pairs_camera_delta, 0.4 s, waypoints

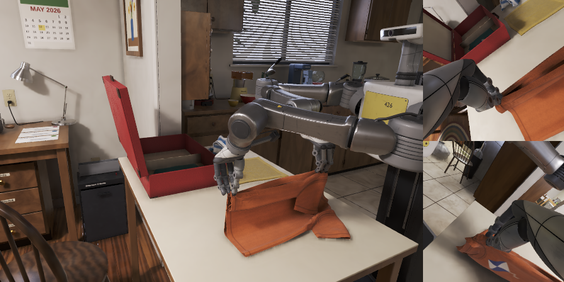R 389 96 979, 4 98 17, 47 13 -87, 0, tips 17 43 135, 25 56 136, 6 54 134, -11 51 132. L 59 140 808, 4 98 18, 47 14 -87, 0, tips 17 -43 134, 25 -49 134, 9 -55 137, -11 -51 132. Base. Camera 522, 3 -95 -30

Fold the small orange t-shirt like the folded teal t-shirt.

R: position x=-18 y=+25 z=+42 rotation rx=-4.0 ry=+0.5 rz=-1.9 thumb thumb_x=+4 thumb_y=+33 thumb_z=-15 index index_x=-4 index_y=-20 index_z=-9 middle middle_x=+0 middle_y=-8 middle_z=-4 ring ring_x=+0 ring_y=+1 ring_z=+0 | L: position x=-19 y=+24 z=+42 rotation rx=-4.1 ry=+0.5 rz=-1.7 thumb thumb_x=+4 thumb_y=-31 thumb_z=-15 index index_x=-6 index_y=+14 index_z=-7 middle middle_x=-4 middle_y=+12 middle_z=-7 ring ring_x=+0 ring_y=+0 ring_z=+0 | base forward=+0 left=+0 turn_left=+0.0
